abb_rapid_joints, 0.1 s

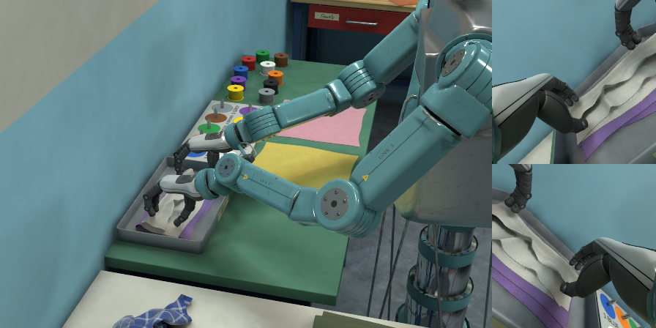R joints 38 10 -54 71 -17 -50 64, 604 -80 40, 34 0 -94, 94 -1 34, 41, tips 14 19 124, 21 75 126, 4 75 125. L joints 38 15 -50 70 -6 -40 51, 616 100 41, 34 -5 -94, -93 14 -34, 41, tips 15 -19 124, 22 -75 126, 4 -75 125. Torso joints 390. Base. Camera 229 1361 917, 15 -86 -49, -98 -18 2
T_ROB_R: MoveAbsJ [38.1,10.3,-53.5,70.5,-16.6,-50.3,64.4], vmax, fine, tool0;
T_ROB_R: g_MoveTo 41.1;
T_ROB_R: Set_thumb [14.5,19.1,124.4];
T_ROB_R: Set_index [21.2,75.1,125.6];
T_ROB_R: Set_middle [3.9,75.3,125.3];
T_ROB_L: MoveAbsJ [38.1,14.6,-50.0,70.3,-6.3,-39.6,50.8], vmax, fine, tool0;
T_ROB_L: g_MoveTo 41.3;
T_ROB_L: Set_thumb [14.6,-18.8,124.3];
T_ROB_L: Set_index [21.5,-74.9,125.7];
T_ROB_L: Set_middle [3.8,-75.1,125.4];
Set_torso [390.2];
Set_base [0.0,0.0,0.0];

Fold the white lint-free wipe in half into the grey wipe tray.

T_ROB_R: MoveAbsJ [38.1,9.6,-53.5,68.6,-17.5,-49.0,65.2], vmax, fine, tool0;
T_ROB_R: g_MoveTo 41.4;
T_ROB_R: Set_thumb [14.6,18.8,124.4];
T_ROB_R: Set_index [21.2,74.2,124.9];
T_ROB_R: Set_middle [3.9,75.4,125.2];
T_ROB_L: MoveAbsJ [38.3,14.0,-50.4,68.3,-7.2,-38.2,51.7], vmax, fine, tool0;
T_ROB_L: g_MoveTo 41.6;
T_ROB_L: Set_thumb [14.8,-18.6,124.3];
T_ROB_L: Set_index [21.5,-75.0,125.7];
T_ROB_L: Set_middle [3.9,-74.5,125.4];
Set_base [0.0,-0.2,0.0];
